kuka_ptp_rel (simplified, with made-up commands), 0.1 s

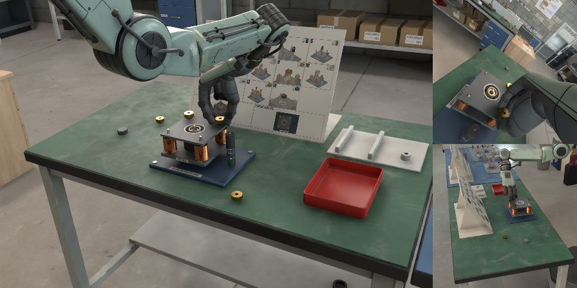R joints 0 28 62 36 -97 -98, 602 115 110, -1 0 -100, -18 98 0, 19, tips 19 37 148, 31 74 150, 8 77 150, -13 48 79. Torso joints 824. Base. Camera -84 -589 565, 61 64 -47, 71 -71 -5

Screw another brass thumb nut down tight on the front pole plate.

PTP_REL {A1 0.34, A2 -3.44, A3 5.15, A4 -0.27, A5 4.27, A6 8.54}
GRIP(1.2)
SET_thumb({thumb_x 0.4, thumb_y 4.4, thumb_z -1.4})
SET_index({index_x 0.2, index_y -2.8, index_z -1.1})
SET_middle({middle_x 0.0, middle_y -1.3, middle_z -0.1})
